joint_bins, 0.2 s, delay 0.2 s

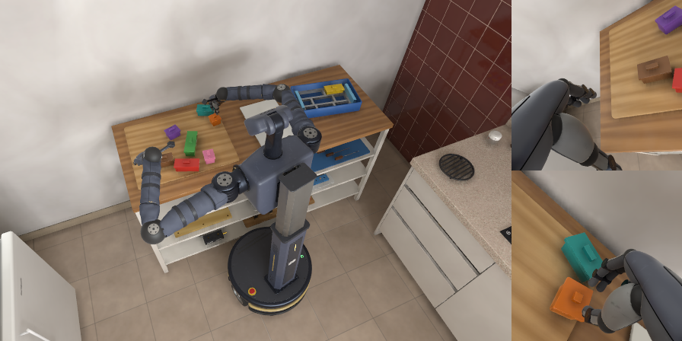R joints 92 20 -101 70 61 -63 68, 706 -98 105, -1 0 -100, 99 -13 -1, 28, tips 15 25 124, 24 68 125, 7 68 126, -10 41 66, -21 39 60. L joints 89 97 -69 127 -102 77 -140, 418 414 242, 0 0 -100, -99 -15 0, 96, tips 15 12 123, 21 -106 124, 4 -106 125, -13 -107 122, -28 -104 102. Torso joints 701. Base. Camera -690 633 1572, 49 -36 -79, -58 -81 1

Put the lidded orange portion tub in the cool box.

126 127 130 127 126 128 127 75 128 128 128 128 128 128 128 128 128 128 128 128 128 128 128 127 129 127 128 127 126 128 255 128 128 128 128 128 128 128 128 128 128 128 128 128 128 128 130 128 128 128
